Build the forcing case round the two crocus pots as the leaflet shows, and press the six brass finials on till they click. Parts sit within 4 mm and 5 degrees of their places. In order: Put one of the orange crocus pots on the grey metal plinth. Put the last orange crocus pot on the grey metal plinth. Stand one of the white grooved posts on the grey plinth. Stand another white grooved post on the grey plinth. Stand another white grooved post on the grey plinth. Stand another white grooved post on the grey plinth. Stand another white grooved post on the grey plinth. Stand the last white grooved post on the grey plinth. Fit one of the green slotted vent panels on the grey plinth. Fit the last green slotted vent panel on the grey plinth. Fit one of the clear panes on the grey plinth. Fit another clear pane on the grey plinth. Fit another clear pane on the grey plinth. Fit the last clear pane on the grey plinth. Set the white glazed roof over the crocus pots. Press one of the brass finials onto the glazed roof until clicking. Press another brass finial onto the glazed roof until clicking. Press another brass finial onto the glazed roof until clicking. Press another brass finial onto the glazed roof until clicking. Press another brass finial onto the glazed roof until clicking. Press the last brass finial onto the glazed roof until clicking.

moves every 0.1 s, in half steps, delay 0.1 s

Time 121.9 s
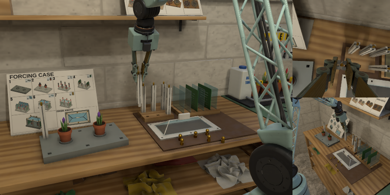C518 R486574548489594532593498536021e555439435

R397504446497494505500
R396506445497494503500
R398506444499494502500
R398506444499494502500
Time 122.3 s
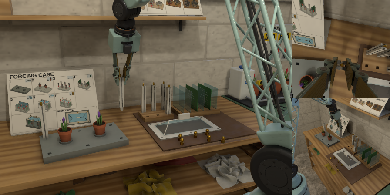C518 R464575537488594532592499539021e546441433

R398504444
R397506446497494505500
R397510446499494504500
R399518448
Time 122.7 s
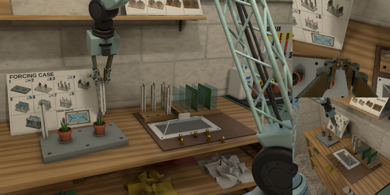C518 R443576525487594531591499542021e535444432

R404526451499496502500
R423538460
R443548474
R472546487
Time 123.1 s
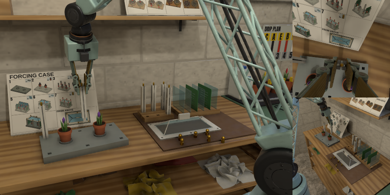C518 R425582516487594531590498543021e523449432

R490536494499498504500
R502520499
hold
hold
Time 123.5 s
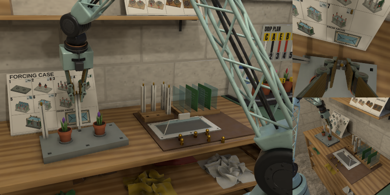C518 R423588515485594531590500544021e522450433

hold
hold
hold
R499504498502500499500
R499508498
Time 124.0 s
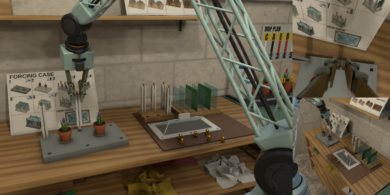C518 R423588515485594530590500544021e522451433

R499510498
R500510500
R500510500
R500510500
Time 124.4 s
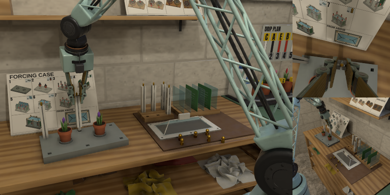C518 R423590515485594531590500544021e521451433

R502510499
R502510499
R500510500
R500510500
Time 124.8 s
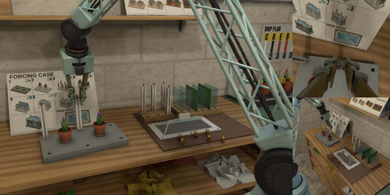C518 R423593515485594531590500544021e520452434

R500510500
R500510500
R500510500
R500510500
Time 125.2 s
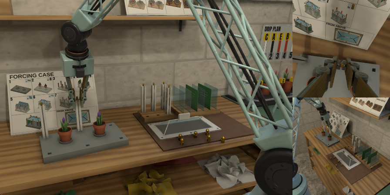C518 R423595515485594531590500544021e519452434

hold
hold
hold
R500502500499500498516
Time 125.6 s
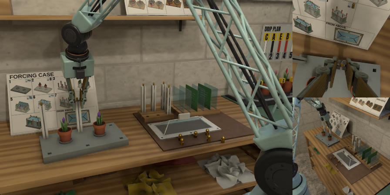C518 R423596515485594531590500544021e519452434

hold
hold
R500502500
hold
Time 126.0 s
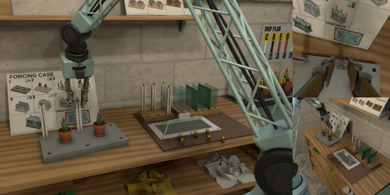C518 R423596515486594531590499544038e519453434

hold
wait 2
R500486500
R500468500
R504440501
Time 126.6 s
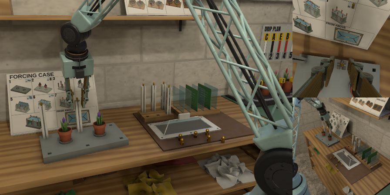C518 R423593515486594531590499544038e520452434

R514424505
R532422512
R549438520
R572460531500502500500
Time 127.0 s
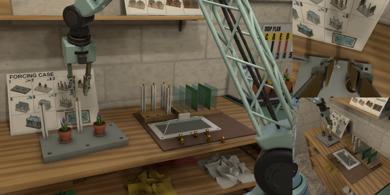C518 R429578517485594531590499544038e529447431

R593476540500504500500
R603488545500504500500
R605494545500504500500
R607496544499504498500
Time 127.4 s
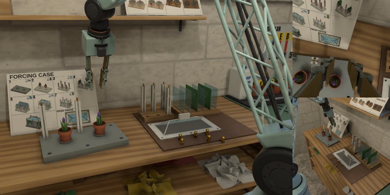C518 R449575526484594532591501542038e542442430

R609496546499504498500
R608496548499504496500
R607498546499506496500
R607498546
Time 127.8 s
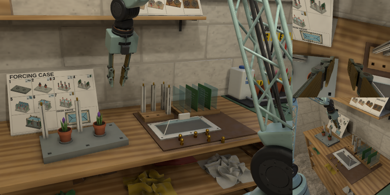C518 R471574535485594531592501540038e553439431

R607498546501504498500
R608496548501504498500
R607498546501506496500
R607498546501506496500
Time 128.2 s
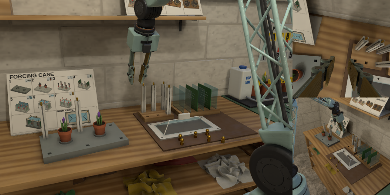C518 R494573545485594531592502538038e562437432

R607498546
R609496546501504498500
R607500546501504496500
R605502545501506496500
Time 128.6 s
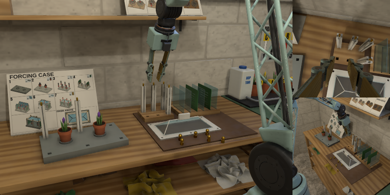C518 R516573554486594531593502536038e570436433

R594510543
R570524539
R544536532
R519540524
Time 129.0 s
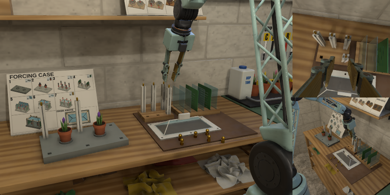C518 R532577562486594531594502535038e574437439

R506534515
R498520507
hold
hold
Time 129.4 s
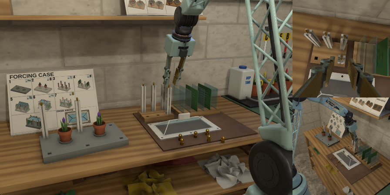C518 R532582564488594532594501535038e573439442

hold
hold
R497512505
R496526509
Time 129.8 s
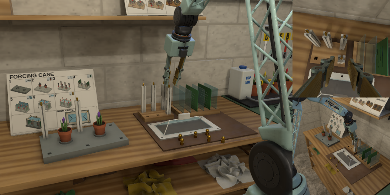C518 R532582564488594532594500534038e573439443

R494546518
R493556520
R492552519
R495536512
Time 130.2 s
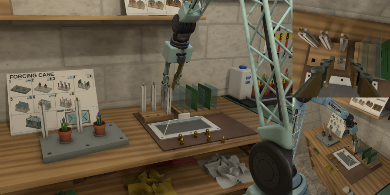C518 R531593568488594531594500534038e570442451

R499516504
hold
hold
hold
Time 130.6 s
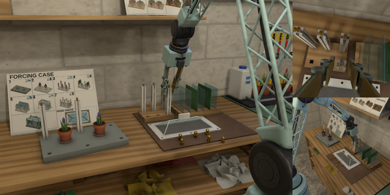C518 R531595569488594532594500534038e570443453

R500500500500502500462
hold
R500500500500500500500
hold
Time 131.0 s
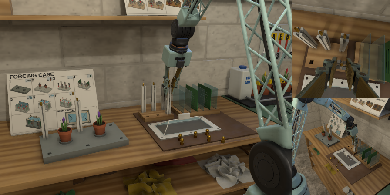C518 R531595569488594532594500534021e570443453

hold
hold
R500486500
R500468500
R499442498
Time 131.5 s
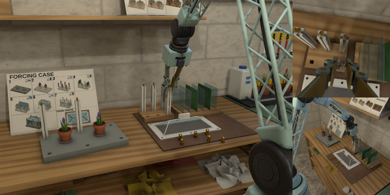C518 R531592569488594532594500534021e570442451

R495426497
R481422491
R462436483
R434458470500498500500
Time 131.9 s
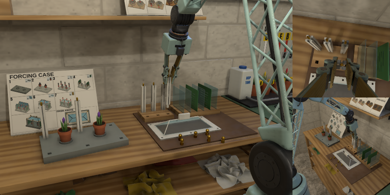C518 R527577567488594532594500534021e571439443

R412474457500496500500
R398490450500494500500
R395498447501494502500
R395504447499494502500
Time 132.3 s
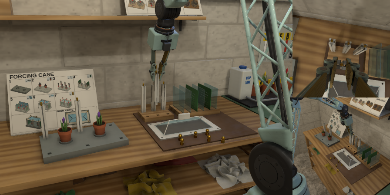C518 R507574557489594533593498536021e565438438

R395506447499492502500
R395508447
R393508447497494505500
R393508447497492505500
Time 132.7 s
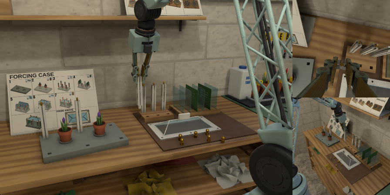C518 R486575546488594532592498539021e557439435

R395510447
R397516446499494502500
R402524449499494502500
R419536461
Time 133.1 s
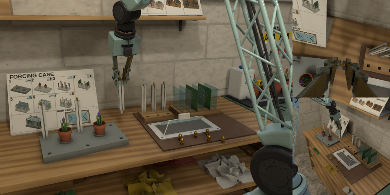C518 R464578535487594532590498543021e547441434

R445546473
R471546485499498504500
R488536493
R500520500
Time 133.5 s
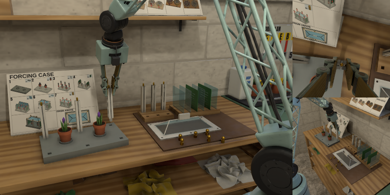C518 R456587531486594531590499544021e540444436

hold
hold
hold
hold
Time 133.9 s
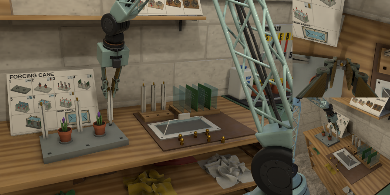C518 R457588532485594531590500544021e540444437

hold
R499504498
R499508498500498500500
R498512499
R500510500
